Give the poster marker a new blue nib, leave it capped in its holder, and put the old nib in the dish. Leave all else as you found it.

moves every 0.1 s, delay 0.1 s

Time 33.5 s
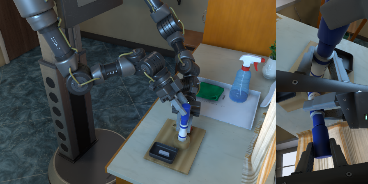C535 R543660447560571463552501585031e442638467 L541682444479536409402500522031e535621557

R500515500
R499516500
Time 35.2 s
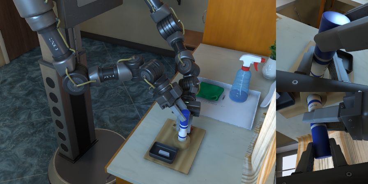C535 R543667447561570463552500585030e438639470 L541681444479536409402500522031e534621557

hold
R500499500500500500522 L501501501500500500521
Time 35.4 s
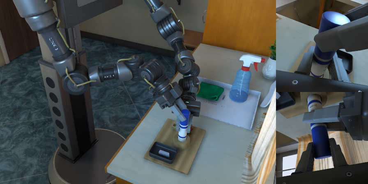C535 R543667447561570463552500585030e438639470 L541681444479536409402500522031e534621557

hold
L500501500
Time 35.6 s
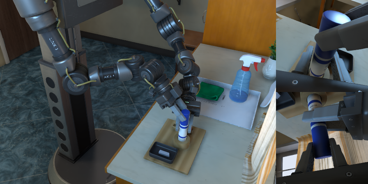C535 R543667447561570463552500585033e438639470 L541682444479536409402500522043e535621557

hold
hold
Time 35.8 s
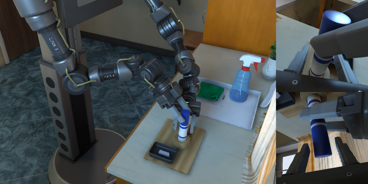C535 R543667447561570463552500585052e438639470 L541682444479536409402500522052e534621557

hold
R496497501 L501498504
R491490505 L502494512
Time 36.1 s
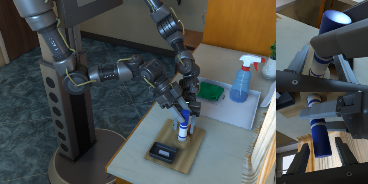C535 R543667447561570463552500585052e438639470 L541682444479536409402500522052e534621556

R486484508 L505491523
R483481508 L507486532
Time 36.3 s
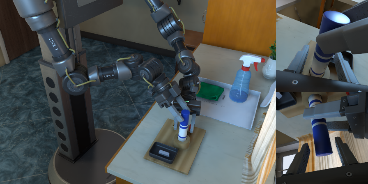C535 R542665448561570463552500585052e438639470 L541681446479536409402500522052e535621559

R482484500500500500540e497501490 L509483540500500500540
R483491487500500501540e493502484 L510482544500500500540
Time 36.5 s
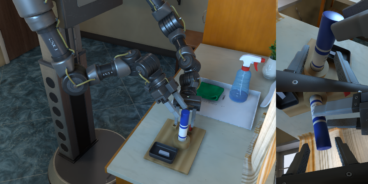C535 R538661449561570463552500585052e437639469 L543678452479536409402500522052e538621567

R481495472500500501540e485503479 L509484540500500500540
R478497459500500500540e474504475 L507487530500500500540
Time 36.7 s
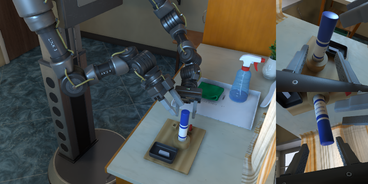C535 R535659448561571463552500585063e436640466 L545675461480537409402500522061e540621578

R477498458500500500532 L503492518500501500534
R481499466 L501496508
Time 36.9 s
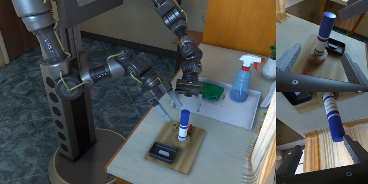C535 R531659440560571463552500585092e431640461 L547672468480537409402500522090e542619585

R488499479
R495500491
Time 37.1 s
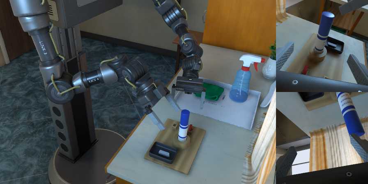C535 R526658433560571463552500585110e425641458 L547671470479537409403500522110e543618587

hold
hold
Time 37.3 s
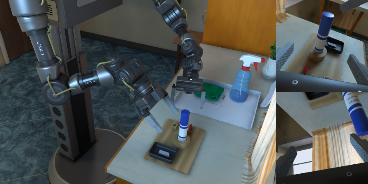C535 R525658430560571463552500585110e423641457 L547671470479537409403500522110e543618588

hold
hold
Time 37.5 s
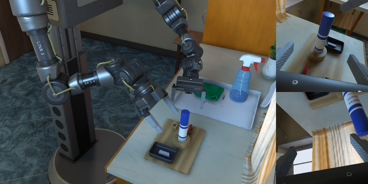C535 R525658430560571463552500585110e423641457 L547671470479537409403500522110e543618587

hold
hold
